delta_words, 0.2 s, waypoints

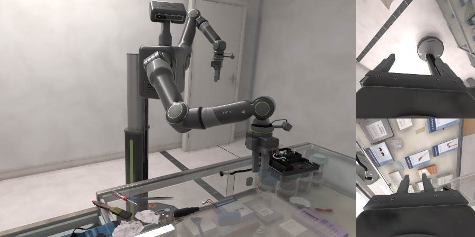R 276 366 733, 3 100 -9, 30 -9 -95, 34. L 260 169 1643, 0 100 0, -26 0 -97, 110. Camera 478, 1 26 96, 100 -4 0

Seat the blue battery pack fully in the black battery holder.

R left 34 up 2 near 38 tipaway 2 cw 1 tipleft 1 L right 0
